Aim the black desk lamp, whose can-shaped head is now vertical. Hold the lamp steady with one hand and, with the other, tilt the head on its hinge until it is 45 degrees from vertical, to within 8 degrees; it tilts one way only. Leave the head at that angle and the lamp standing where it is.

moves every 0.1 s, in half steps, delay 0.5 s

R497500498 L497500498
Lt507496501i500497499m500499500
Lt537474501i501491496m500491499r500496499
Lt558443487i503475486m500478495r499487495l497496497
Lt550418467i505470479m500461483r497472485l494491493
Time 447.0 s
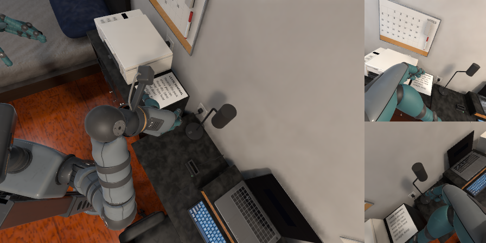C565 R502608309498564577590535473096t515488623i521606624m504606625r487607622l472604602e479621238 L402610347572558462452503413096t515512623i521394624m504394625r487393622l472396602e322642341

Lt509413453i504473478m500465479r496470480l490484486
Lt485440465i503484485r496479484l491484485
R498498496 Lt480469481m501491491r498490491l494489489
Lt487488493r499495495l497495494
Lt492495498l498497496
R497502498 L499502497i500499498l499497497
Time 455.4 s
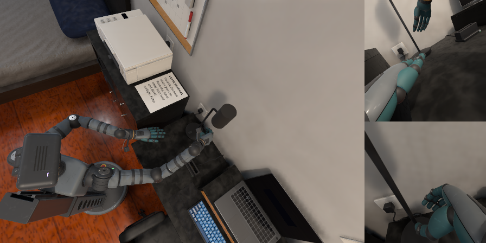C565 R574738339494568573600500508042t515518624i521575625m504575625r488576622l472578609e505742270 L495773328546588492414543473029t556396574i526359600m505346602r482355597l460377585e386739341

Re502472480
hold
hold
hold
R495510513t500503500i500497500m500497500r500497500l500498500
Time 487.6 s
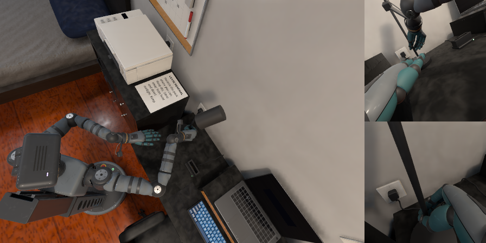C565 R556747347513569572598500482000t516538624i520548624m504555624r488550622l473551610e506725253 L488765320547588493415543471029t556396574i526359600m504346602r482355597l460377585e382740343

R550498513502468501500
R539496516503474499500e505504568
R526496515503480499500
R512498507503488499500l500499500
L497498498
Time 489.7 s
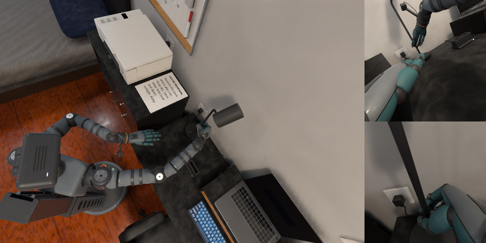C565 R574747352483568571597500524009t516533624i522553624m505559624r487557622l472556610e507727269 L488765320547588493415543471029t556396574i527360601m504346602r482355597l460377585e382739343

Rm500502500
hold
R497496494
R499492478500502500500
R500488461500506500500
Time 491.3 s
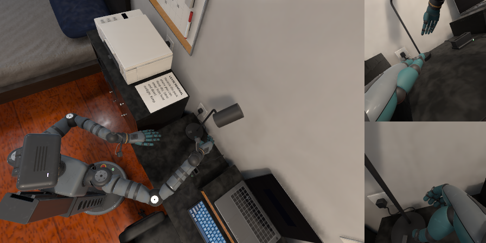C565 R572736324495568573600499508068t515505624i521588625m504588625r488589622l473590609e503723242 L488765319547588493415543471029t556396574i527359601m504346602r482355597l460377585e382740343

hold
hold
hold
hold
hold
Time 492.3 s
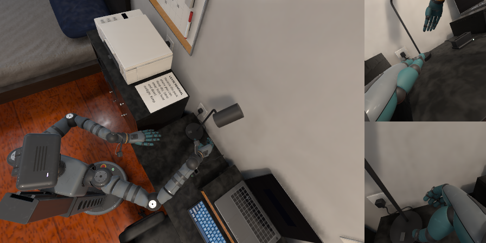C565 R571735321495568573600500507068t515505624i521588625m504588625r488589622l473590609e502722239 L488765320547588493415543471029t556396574i527359600m504346602r482355597l460377585e382740343

done
